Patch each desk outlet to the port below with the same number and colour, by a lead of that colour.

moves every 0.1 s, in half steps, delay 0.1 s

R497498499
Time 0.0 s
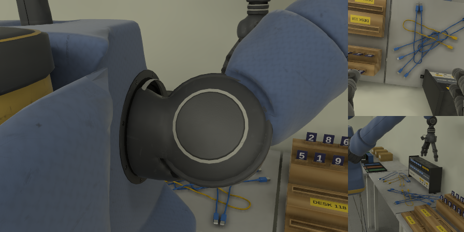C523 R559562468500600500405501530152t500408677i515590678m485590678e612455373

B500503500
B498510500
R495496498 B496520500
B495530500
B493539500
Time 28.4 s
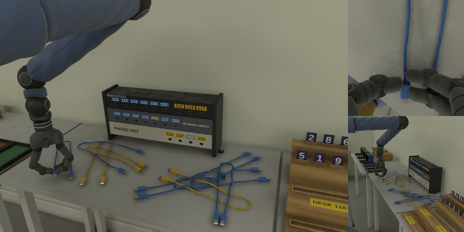C523 R384650476505600495594497535005t500484659i515508660m485515659e468503475

R505474511
hold
hold
hold
R510498508500518500500
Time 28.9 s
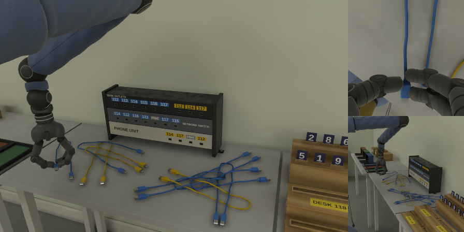C523 R385644478505600495594497535005t500484659i515508660m485516659e470498474

R524496520500536500500
R534498526499554498500
R535498528499564498500t500518488i500485491m500486493e544512480
R536498530499572498500t500520487i500483490m500484492
R533498529499572498500t500522485i500481489m500482491
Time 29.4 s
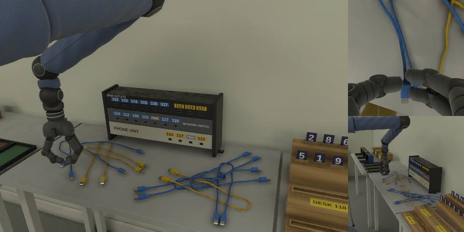C523 R393644484503600492600497494005t500484659i515508660m485515659e478500470

R531500525501574497500
R530498526501574497500i500481488
R526498523499574498500t500523484e542520476
R528498522499576498500e539522475
R527498521499576498500e543524474
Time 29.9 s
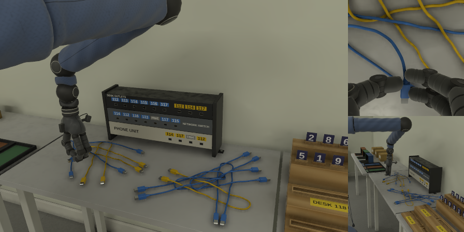C523 R401644491498600491573495432005t500484659i515507661m485515660e489506464

R525498521500576500500e542524472
R525498521500574500500
R525496521499574498500
R524498520499576498500
R523498520500576500500
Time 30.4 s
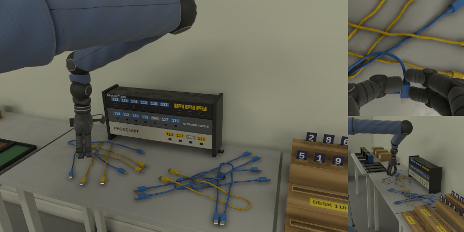C523 R408644497493600493513494401005t500484659i515507661m485515660e499511457

R523492522500574500500e530520475
R521490521500574500500e527516477
R521486521500574500500e525516478
R520484519500574500500e525512478
R519480522500576500500
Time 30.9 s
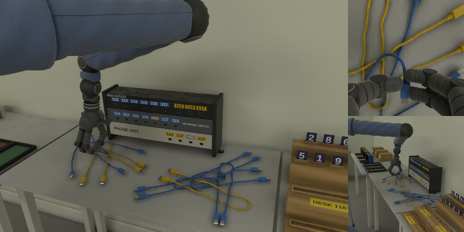C523 R414642503490599499448494415005t500484659i515507661m485515660e507516451

R516478521500576500500
R514474522500576500500
R514476522500574500500e512506488
R515474524500574500500e507504492
R513472527500576500500e505500496
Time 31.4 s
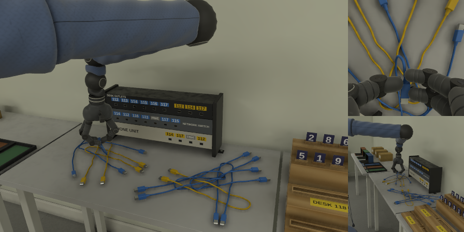C523 R419637510491599505405493468005t500484660i515507661m485515660e511519446

R512470532500574500500
R513468534500570500500
R511470534500560500500
R511476534500546500500e490474511
R515480548502528499500e482454519
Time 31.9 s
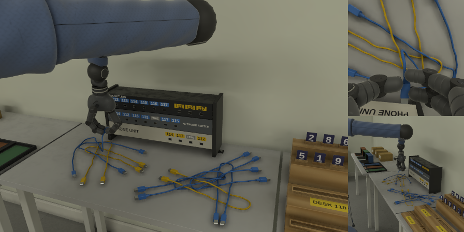C523 R423630517495599509403492525005t500484660i515507660m485515660e511518446

R523484560e484466518
R521490554e486488513
R514500540t500522485i500482489m500483491e490504511
R507498521t500520487i500484490m500485492e496504506
Rt500517489i500486492m500487494
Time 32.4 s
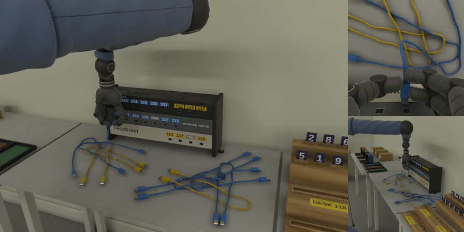C523 R429628531496599510407492536005t500484660i515507661m485515660e507511450

hold
R497498497
hold
hold
hold
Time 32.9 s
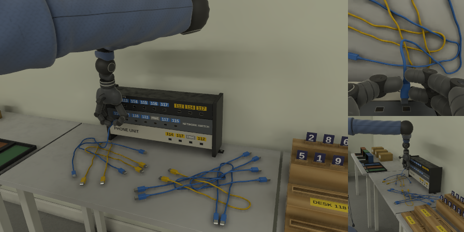C523 R429628531496599511407492536005t500484660i515507661m485515660e507511451

hold
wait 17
R495496504499500498500
R493494510
R493496508501500497500
hold
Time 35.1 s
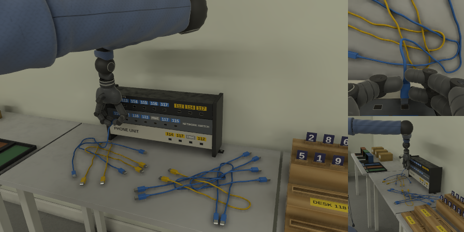C523 R428627533497599510407493536005t500484660i515507661m485515660e506511452

hold
R497496499
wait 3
R496496500
hold
hold
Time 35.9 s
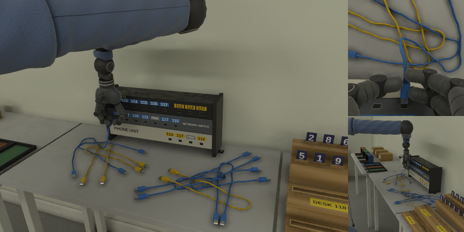C523 R428628533497599511407494536005t500484660i515507661m485515660e505511452

hold
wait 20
R500498500
R502498504
R503498505
R500498504
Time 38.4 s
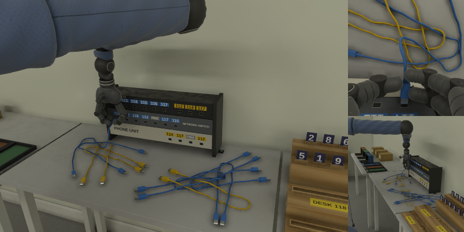C523 R428627534497599511407494536005t500484660i515507661m485515660e505511452

R499498503
R500496504
R500496504
R501496506
R501498506
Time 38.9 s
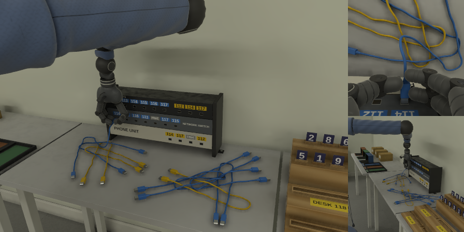C523 R429628535497599511407494536005t500484660i515507661m485515660e505511453

R502496508t500519488i500485491m500486493
R502496510t500521487i500484490m500484492
Rt500522485i500482489m500483491
Rt500523484i500481488m500482490
hold
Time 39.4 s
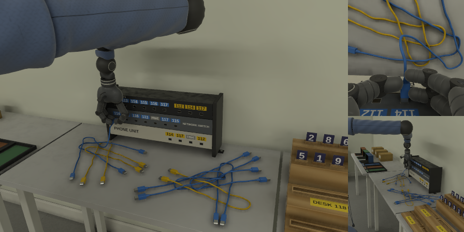C523 R429628536497599511407494536005t500484660i515507661m485515660e504511453

hold
R502496508
R502496510
hold
hold
hold
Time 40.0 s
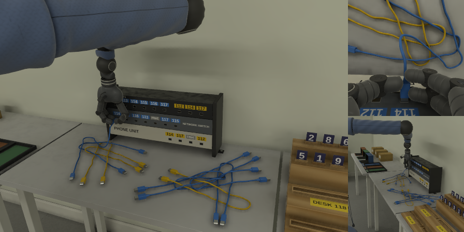C523 R429628536497599511407493536004t500484660i515507661m485515660e504511453

R502496510
R504496514
R506496517
R507496519
R507496521
R508496523
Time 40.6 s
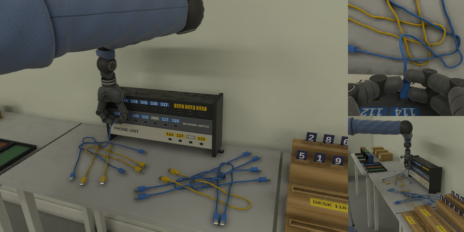C523 R429628536497599511407493536004t500484660i515507661m485514659e504512453

R508496523
hold
hold
hold
R509498524
R510498526
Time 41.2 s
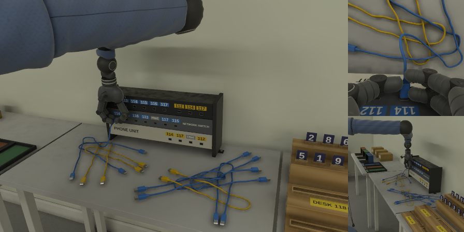C523 R429627537497599510407493536004t500484660i515507660m485514659e503512453

hold
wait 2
R510498526
R512498530
hold
hold
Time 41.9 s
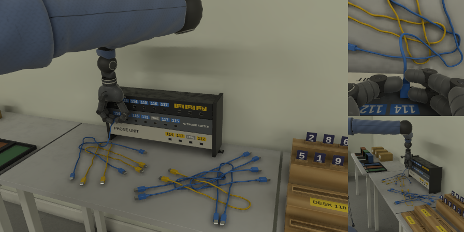C523 R430627537497599510407494536005t500484660i515507660m485514659e503512454

R512500532
R513500534
hold
R513500534
hold
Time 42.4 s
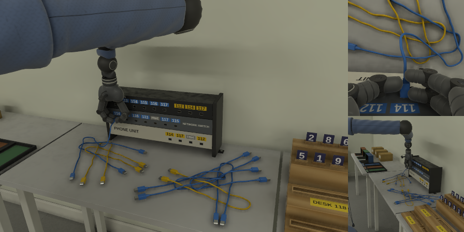C523 R430627538497599510407494536005t500483660i515507660m485514659e503512454

hold
R505500515
R500500500
R498500496
R498500496
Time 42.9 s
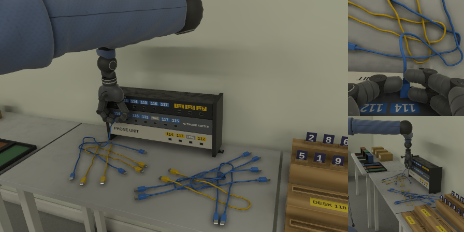C523 R430627538497599511407493536005t500483660i515507660m485514659e504512453

Re499494503
hold
hold
hold
Ri500482489
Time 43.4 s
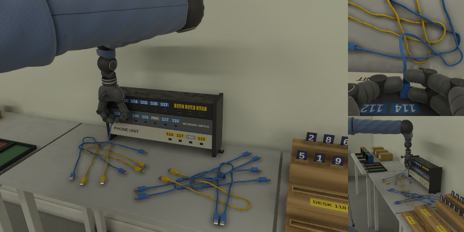C523 R430627538497599511407493536005t500484660i515507660m485514660e504510453

R499500498t500517488i500489492m500488493
Rt500504496i500503498m500499498
Rt500495498i500513500m500506500
Rt500493500i500514501m500506501
Rt500493500i500514501m500506501
R497498499t500497501i500506501m500503501
Ri500501500m500501500
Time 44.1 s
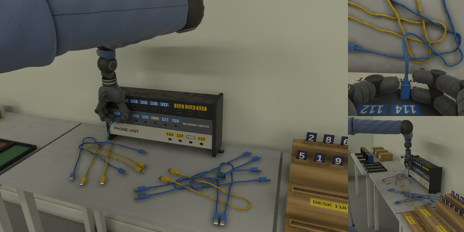C523 R430627537497599511407494536018t500479659i515518660m485520660e504510453

Rt500501500
hold
R497494497
R493476485
R488456470t500496500i500504500m500504500
R481442445500502500500t500488501i500512500m500512500
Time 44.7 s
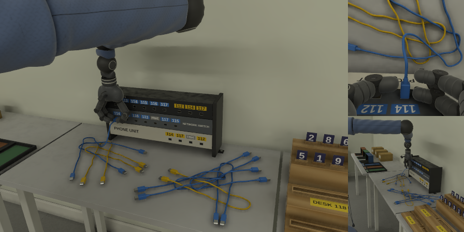C523 R430626536498599511407494536021t500477659i515521660m485521660e504510453

R481444425500506500500t500496500i500504500m500504500e524460476
R496464425497524499500t500491501i500509500m500509500e522454477
R513490432496542500500t500491504i500509505m500509505e519456478
R532510439494560501500e522482477
R546520442492572502500e537510465
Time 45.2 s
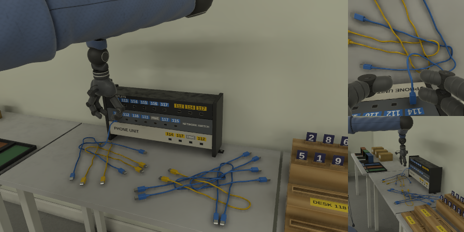C523 R428616520500599511414494551044t500466660i515533661m485532661e510499447

R555528442493578503500e536502464
R561534446495580503500e537498461
R561536455495580503500e539514460
R559546462495582504500e537542461
R551554481495580504500e532554468
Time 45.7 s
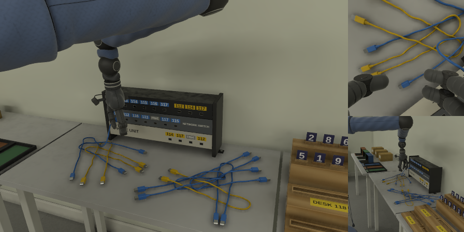C523 R443624506503600505468496595054t500461663i515538665m485537665e519500437

R544562500497576503500e518558483
R531562514499566503500e508554494
R517552523501552502500e496544506
R508548523500532500500
R509534524502516499500
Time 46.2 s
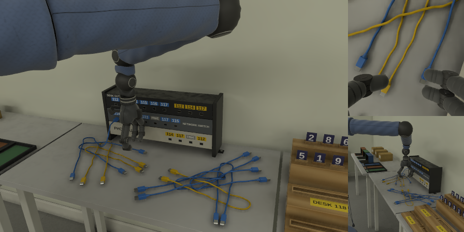C523 R454640506501600502531498595054t500461663i515538665m485537665e523513434

R504522514
hold
R497496499
hold
R498500501
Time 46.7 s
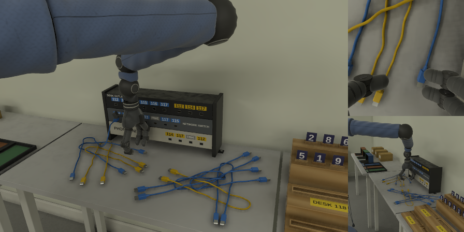C523 R455645509501600502537498593054t500461663i515538665m485537665e522516435

R501506511
R504516518
R503524516501498502500
R502530508
R503526505
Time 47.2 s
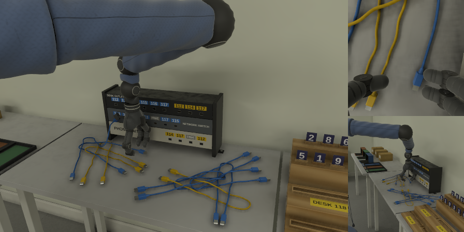C523 R456648512501600502537498593054t500461663i515537665m485537665e521519436

R500520504e493508508
R498510501i500502500m500502500e493506508
R498504496496500500500e493506508
R497500495e494502507
R496500491496500500500t500502497i500499496m500499496e494502507
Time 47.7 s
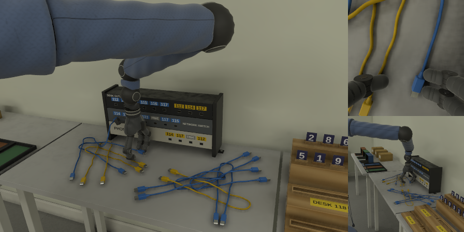C523 R456653512501600504536496593054t500461663i515537665m485537665e520521436

R494500492497500497500t500502500i500498500m500498500
R495502494t500503499i500497500m500497500
R496502495497500495500t500504499i500497500m500497500
R497504495497500495500i500497499m500497499
R497504497497500495500t500503499i500497499m500497499
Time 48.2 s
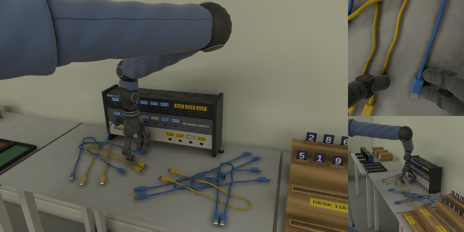C523 R455654511503600502536497593049t500464661i515536664m485536664e519521438

R497504497499500494500t500503499i500498499m500497499
R496504500499500494500i500497499
R497504503t500504499i500497498m500498498
R496504506t500504499m500498498
R498502505t500508497i500494496m500494496
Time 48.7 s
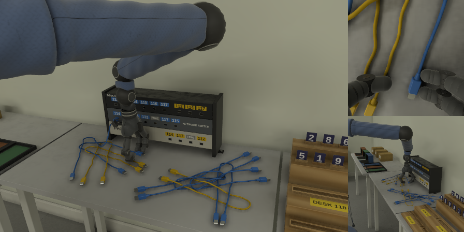C523 R455655510507600499536498593042t500467659i515531662m485532662e516521441

R498502505t500509497i500492496m500492496
R498502505t500501502i500496500m500496500
R497502503t500500502i500498501m500497501
R498506501t500500503
Rt500505499i500494498m500494498
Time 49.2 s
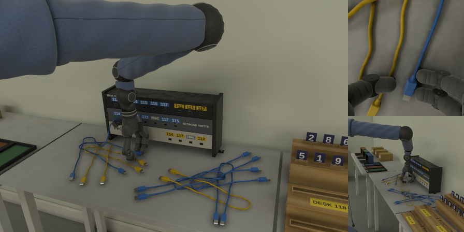C523 R455655512507600500536498593029t500474657i515525660m485525660e515521442

Rt500498502i500499500m500499500
Rt500505499i500494498m500494498
Rt500499503i500502501m500503501
Rt500499504
Rt500497505
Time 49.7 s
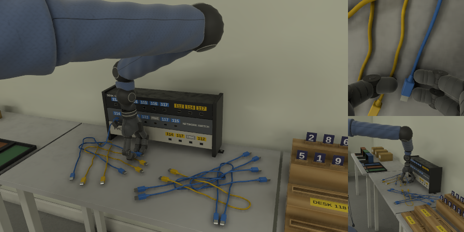C523 R455656512507600499536498593022t500476655i515521659m485520659e515521442

Rt500497505
R497504499t500497505
R497498499
R497494499502504499500t500499502m500499500
R498494501502510499500t500505498i500495499m500495499
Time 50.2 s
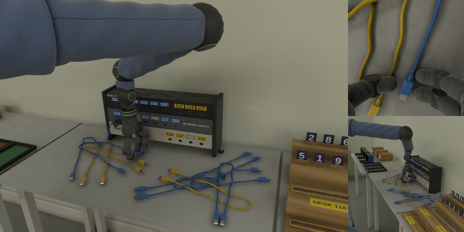C523 R455655512507600499536498593026t500476658i515524660m485524660e515521442

R498496501502514499500t500503499i500497500m500496500
R498498501t500508496i500494498m500495498
R497500499t500498501i500500501m500500501
R497506499t500502499i500498499m500497499
R499510498t500497502i500501501m500501501
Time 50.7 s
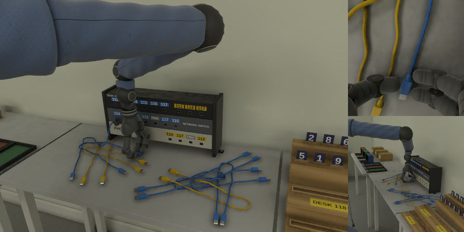C523 R455655513507600500543497590016t500481657i515519659m485520659e515522442

Ri500501501
Rt500498502
Rt500498502
Rt500498502i500502501
R497502497i500502502
R495500498t500498503
R493500499t500497503i500502502
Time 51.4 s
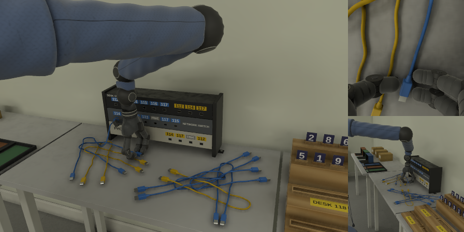C523 R455656513507600499543498590018t500479658i515519659m485520660e515523442

R493502499i500502502
R493504499t500504501i500496501m500496501
Rt500505500i500495500
Ri500495500m500495500
Rt500504500i500495500m500495500
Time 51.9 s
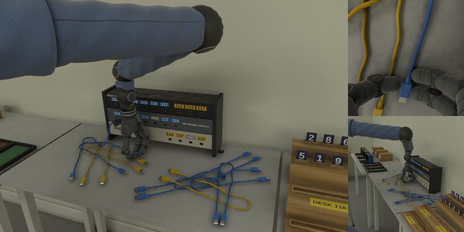C523 R454655513507600499543498590013t500481659i515516660m485517660e515523442

Rt500499500i500495500m500495500
Ri500495500m500500499
Ri500495500m500501499
Ri500495500
R497504497i500495500
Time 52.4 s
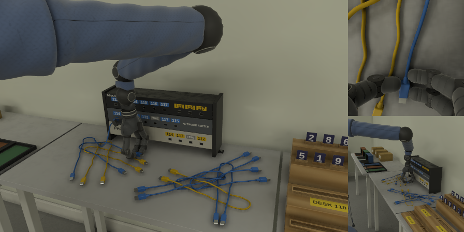C523 R454655513507600500543498590010t500481658i515512660m485515660e515523442

Ri500499500
Rt500506498i500496498m500495498
Rt500514493i500491495m500489495
Rt500521488i500485491m500483491
Rt500521487i500484490m500483490
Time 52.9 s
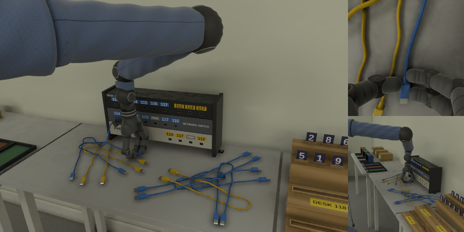C523 R454656513507600500543498590007t500483658i515509659m485514659e515523442

hold
Ri500484491m500483491
R497500497
R495494489502498499500
R492484484502494499500e506484495
R491466480499488498500e506478495
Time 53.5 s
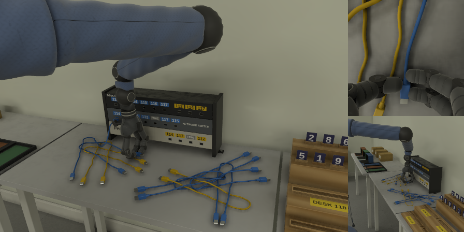C523 R454655513507600500542497591006t500483658i515509659m485514659e515523442

R490452483499484498500t500519489i500485492m500484492e506474495
R495448489500484500500t500516491i500487494m500487494e511472491
R497456495500488500500i500488494e506474495
R499474498500494500500i500487493m500486493
R496488500
